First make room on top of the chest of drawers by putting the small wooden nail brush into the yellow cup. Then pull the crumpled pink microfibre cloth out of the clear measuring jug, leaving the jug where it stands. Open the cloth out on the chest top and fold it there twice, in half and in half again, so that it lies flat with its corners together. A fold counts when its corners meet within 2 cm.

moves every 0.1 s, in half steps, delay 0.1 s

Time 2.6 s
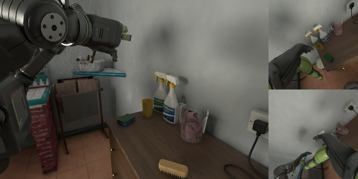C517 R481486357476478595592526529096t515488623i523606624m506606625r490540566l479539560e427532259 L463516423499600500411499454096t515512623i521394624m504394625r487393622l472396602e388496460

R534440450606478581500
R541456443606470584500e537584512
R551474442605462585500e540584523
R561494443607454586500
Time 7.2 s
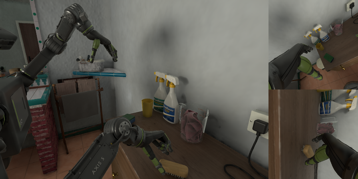C517 R526597351561574473540501592078t515503626i523593628m506598626r490540564l479539558e449582282 L463516423499600500411499454096t515512623i521394624m504394625r487393622l472396602e388495460

R497500501t500495498m500497499
R497502501t500503501i500504499m500497500l501500500
R497502501t501518501i500499501m500490500r500500497l501500497
R497502501t500504500i500497499m500495500r500500501l501500500
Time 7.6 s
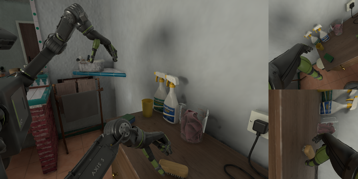C517 R526598351561574473540501592075t515504626i523597627m506592625r490540565l479539559e448582282 L463516423499600500411499454096t515512623i521394624m504394625r487393622l472396602e388495460

R497502501t500498499i500493499m500497500r500500501
R497502501t499497499i501495498m500498500
R497502501i500498499
R497502501i500496500m500495500
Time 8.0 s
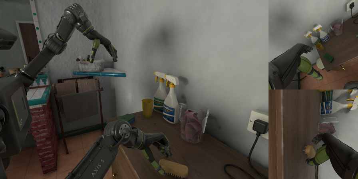C517 R526599351561574473540501592067t515506625i524588625m506587625r490540566l479539560e448583281 L463516423499600500411499454096t515512623i521394624m504394625r487393622l472396602e388495460

R497502501t500503500i500495500
Rt500503500i500494500m500495500
R497500501t500504500i500495500
R499502502t500503500
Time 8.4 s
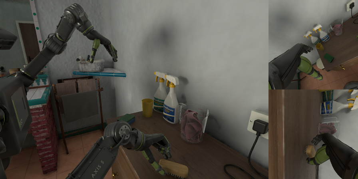C517 R526600351561574473540501592059t515509625i524583625m506582625r490540566l479539560e448583281 L463516423499600500411499454096t515512623i521394624m504394625r487393622l472396602e388495460

Rt500504500i500498500
R497498501t500505500i500497500m500497500r500500499l500500499
Rt500502500i500499500m500499500r500500499l499500500
Rt501506499i500496500m500497499l500500499
Rt500499500i501500500m501500500r500500501l500500501
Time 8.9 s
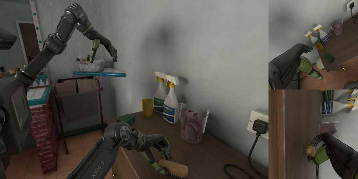C517 R526601351561574473540501592048t515516624i524578625m506579625r490540566l478539559e448583281 L463516423499600500411499454096t515512623i521394624m504394625r487393622l472396602e388495460

Rt500504500i500497500m500497500r500500499l501500500
Rt500502500r500500501
Rt500504500m500499500r500500499
Rt500503500i500496500m500496500r500500501
Rt500503500i500498500m500498500r500500499
Ri500497500m500497500r500500501
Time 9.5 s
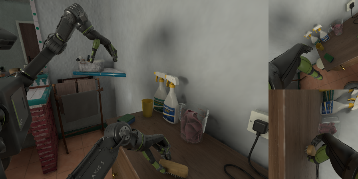C517 R526601351561574473540501592042t515519624i524576625m506576625r490540566l479539559e448583281 L463516423499600500411499454096t515512623i521394624m504394625r487393622l472396602e388495460

Rt500504500r500500499
Rt500503500i500497500m500497500r500500501
Rt500504500r500500499
Rt500508498i500496499m500496499r500501498l500500498
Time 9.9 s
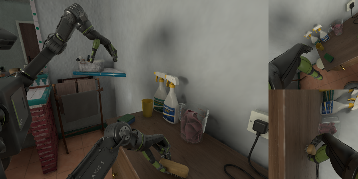C517 R526601351561574473540501592036t515522625i524573625m506573625r490540566l479539559e448583281 L463516423499600500411499454096t515512623i521394624m504394625r487393622l472396602e388495460

Rt500511498i499495499m500495499r500500497
Rr500500497l501500497
Rt501510498i499493499m500494499r500500497
Rr500500497l501501498
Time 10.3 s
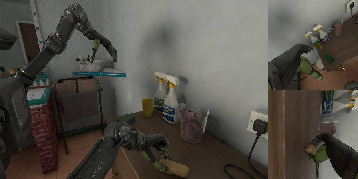C517 R526601351561574473540501592033t515524624i523572625m506571625r490540563l479539557e448583281 L463516423499600500411499454096t515512623i521394624m504394625r487393622l472396602e388495460

Rt501511498r500500497l500500498
Ri500494499r500500497l500500498
hold
Rr500501497l500501498
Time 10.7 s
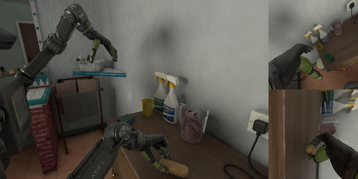C517 R526601351561574473540501592032t515524624i524571625m506571625r490540559l479539554e448583281 L463516423499600500411499454096t515512623i521394624m504394625r487393622l472396602e388495460

hold
hold
R497476501504504500500r499501499l500501499 L488510512501502498500
R498454503510506503500 L480526526500506496500
R497436517515510506500 L472542544501510494500
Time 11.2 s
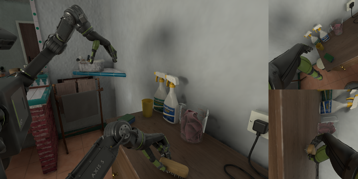C517 R526596351560576474542498591032t515524624i524571625m506571625r490542557l478541552e449582282 L462519425501600500410501456096t515512623i521394624m504394625r487393622l472396602e386497465

R495430532522516510500m500495498r500501499l500501499 L463556555502514492500
R497438549525520512500 L460564560503516490500
R496452562527522514500 L457566561503516490500
R495460567527522514500 L457568561503516490500e436552576
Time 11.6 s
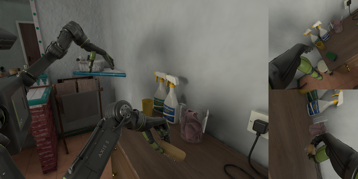C517 R525585359551583479553488584032t515524624i524571625m506571625r490542556l478542551e454582289 L455530436507600502407507465096t515512623i521394624m504394625r487393622l472396602e380504478

R495462567528520512500 L457566561503516490500
R494462566528520512500 L458564559503516490500
R494462566528522512500 L462560557502514492500
R496464565527522514500 L469548545503512495500
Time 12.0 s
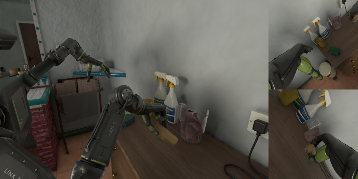C517 R524578374540591490567478571032t515524624i524571625m506571625r490542556l478542551e461584305 L447545449514599503404515476096t515512623i521394624m504394625r487393622l472396602e365516494

R496464565527520514500 L477532531503508495500
R496464565528520512500 L489516514
R495466567530522513500
R495468567530522513500
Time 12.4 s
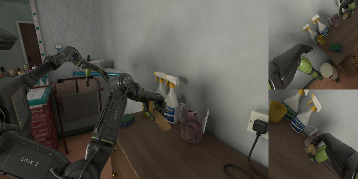C517 R523571389530595504580473554032t515524624i524571625m506571625r490542556l478542551e465582320 L443552455518598503403518481096t515512623i521394624m504394625r487393622l472396602e356525500

R494470569528520512500
R494472569528520512500
R493476570529522515500
R495480571529522515500
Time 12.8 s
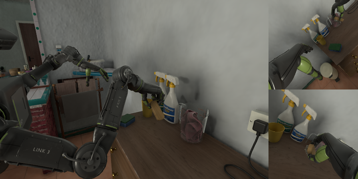C517 R522565405522595520590472534032t515524624i524571625m506571625r490542556l478542551e466580335 L443552455517598504403518481096t515512623i521394624m504394625r487393622l472396602e356524500

R494482573528522512500
R493484570528520512500e494484554
R493486570528520512500e497478540
R495488571530522513500e502470529
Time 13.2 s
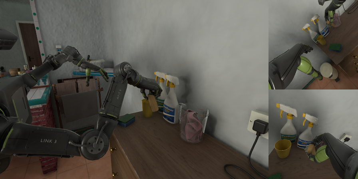C517 R520562422517591537596477514032t515524624i524571625m506571625r490542556l478542551e465577349 L443552455517598503403518481096t515512623i521394624m504394625r487393622l472396602e356524500

R493490570530522513500e497474537
R493490570530522513500
R492490572529520515500t502511498r500501500
R494490573529520515500
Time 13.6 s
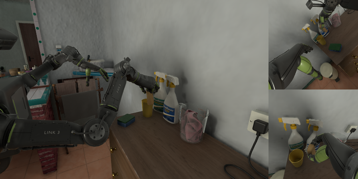C517 R519560438515584553599486494032t515524624i524571625m506571625r490542556l478542551e463572358 L443551455517598504403518481096t515512623i521394624m504394625r487393622l472396602e356524500

R493490570528520512500e481476552
R492492560524518510500e488474537
R494492545518514508500e494472522
R498494522511508504500e499480513
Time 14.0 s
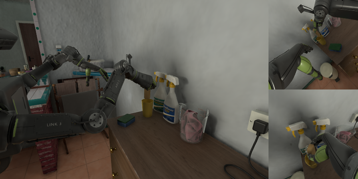C517 R518558454516574565598497479032t516523624i524571625m506570625r490543556l478542551e459568368 L443552455517598503403518481096t515512623i521394624m504394625r487393622l472396602e356524500

R500494504
hold
hold
hold
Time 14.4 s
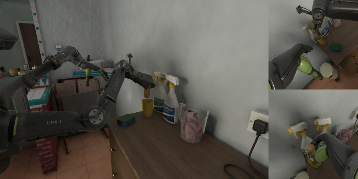C517 R518558456517572567597499477032t516523624i524571625m506570625r490543556l478542551e459566370 L443551455517598503403518481096t515512623i521394624m504394625r487393622l472396602e356524500

hold
R499498495 L498496496
R500498493
hold
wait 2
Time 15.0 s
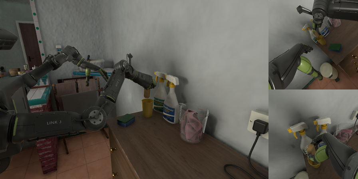C517 R518558455517572567597499477032t516523624i524571625m506570625r490543556l478542551e459566369 L443551454517598503403518481096t515512623i521394624m504394625r487393622l472396602e356524500

R499512497e505502491
R499528497e508508482
R501542494e506518485
R501546494
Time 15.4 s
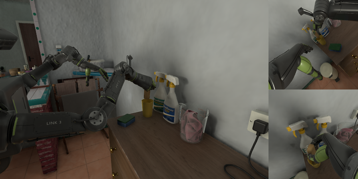C517 R518561455517572567597499477032t516523624i524571625m506570625r490543556l478542551e460567367 L443551455517598503403518481096t515512623i521394624m504394625r487393622l472396602e356524500

R500548496
R500544496
R500536496
R500528496
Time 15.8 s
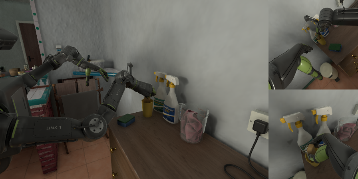C517 R519573455517572567597499477032t516523624i524571625m506570625r490543556l478542551e459575365 L443551455517598503403518481096t515512623i521394624m504394625r487393622l472396602e356524499

R499524497
R499520497
R499512497
Rt500509498i499495499m500497499
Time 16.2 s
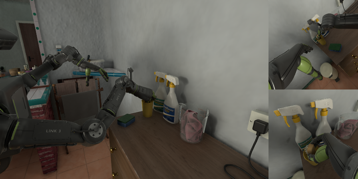C517 R519578455517572567597499477032t516523624i524571625m506570625r490543556l478542551e459577364 L443551455517598503403518481096t515512623i521394624m504394625r487393622l472396602e356524499

Rt500503500i500498500m500499500
Rt500499500i500501500m500501500
Rt500497500i500503500m500503500
hold
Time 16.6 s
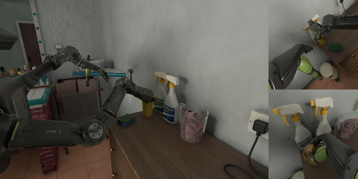C517 R519578455517572567597499477034t515522625i524572626m506571625r490543556l478542551e459578364 L443551455517598503403518481096t515512623i521394624m504394625r487393622l472396602e356524499

hold
Rt500496500i500503500m500503500r500498503l501498502
Rr500497504l500499503
Rr500499505l501498505
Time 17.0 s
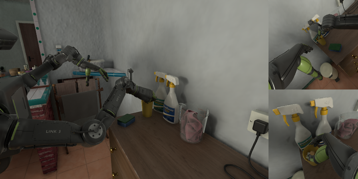C517 R519578455517572567597499477040t515520625i524575625m506574625r490543557l478542551e459578364 L443551455517598503403518481096t515512623i521394624m504394625r487393622l472396602e356524499

Rm500502501r500499503l500499503
Rl501498503
Rr500500502l501499503
Rm500501500r500500502
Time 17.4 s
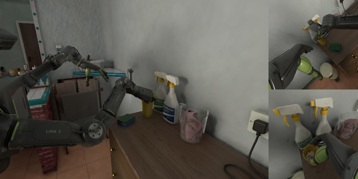C517 R519578455517572567597499477044t515517625i524577625m507576625r490540561l478539556e459578364 L443551455517598503403518481096t515512623i521394624m504394625r487393622l472396602e356524500

Rr500500502l500500502
Rr500500502
R498494496r500500502l500500501
R496478491r500500502
R495458481m499501500
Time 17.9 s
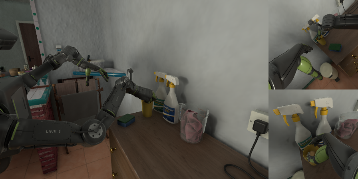C517 R519578454517572567597499477045t515517625i524577625m507577625r490540565l479539559e459577364 L443551455517598503403518481096t515512623i521394624m504394625r487393622l472396602e356524499

R497442470499500502500
R502436462496498500500m500499500e521466484
R520442447488494497500
R540454433478488494500
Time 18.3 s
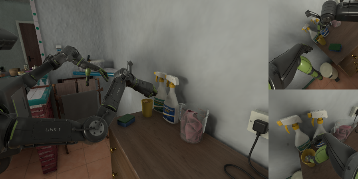C517 R519566448516574566597498478045t515517625i524577625m506577625r490540566l479539559e461573362 L443551455517598503403518481096t515512623i521394624m504394625r487393622l472396602e356524499

R555470423474484494500
R561480420469482493500
R564484419467482492500
R564484419467482492500t500501500i500499500
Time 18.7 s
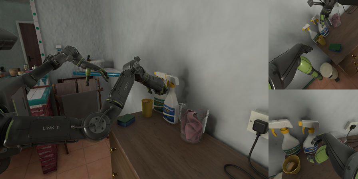C517 R531561432513585551599490491044t515517625i524577625m506576625r490540566l479539559e467565354 L443551454517598503403518481096t515512623i521394624m504394625r487393622l472396602e356524499

R562484418467482492500
R560484422468482491500
R560486422467484490500
R563486421467484490500m500499500
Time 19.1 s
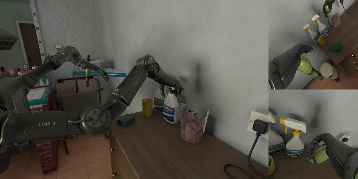C517 R545558414513594531599484507043t515518625i524576625m506576625r490540566l479539559e470556348 L443551454517598503403518481096t515512623i521394624m504394625r487393622l472396602e356524499

R563486421467482492500
R557486427470484492500
R545488439476486493500
R530492457482490494500
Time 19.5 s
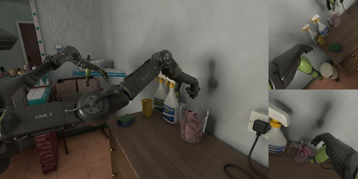C517 R559556397516598510596482523043t515518625i524576625m506575625r490540566l479539559e470544347 L443551454517598503403518481096t515512623i521394624m504394625r487393622l472396602e356524499

R515496479490496497500
hold
hold
R497498498
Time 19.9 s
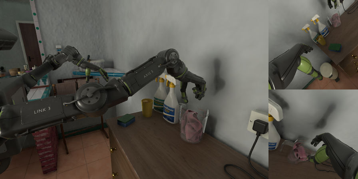C517 R562555393517598505595483527043t516518625i524576625m506575625r490540566l479539559e469538349 L443551454517598503403518481096t515512623i521394624m504394625r487393622l472396602e356524499

hold
R497500498500498500500t500502500i500499500m500499500
R500510504501490498500t499501500
R506524510502482497500
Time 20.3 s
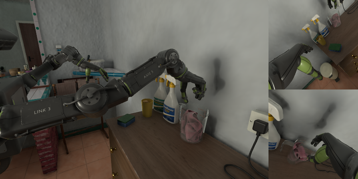C517 R562556393517598505594482528042t516518625i524575625m506575625r490540566l479539559e469539348 L443551454517598503403518481096t515512623i521394624m504394625r487393622l472396602e356524499

R509536512502478497500t500505499i500497499m500497499r500500499
R510540515500476496500t500501500i500499500m500499500r499500500
R508536514500478496500t500505500i500498500m500498500r500500499
R505532512501484498500t500499500i500501500m500501500r500500501e485470533
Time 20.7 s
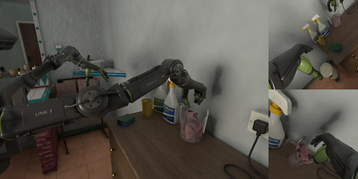C517 R565564396518598508588480544037t515521624i524574625m506573625r490540565l479539559e469541349 L443551454517598504403518481096t515512623i521394624m504394625r487393622l472396602e356524499

R501524505501492498500t500504500i500498500m500498500r501500500
R496520502501496498500t500500499i499500500m500499500r500500501
R499522497500498500500t500499500i500499500
R499522497t500499500
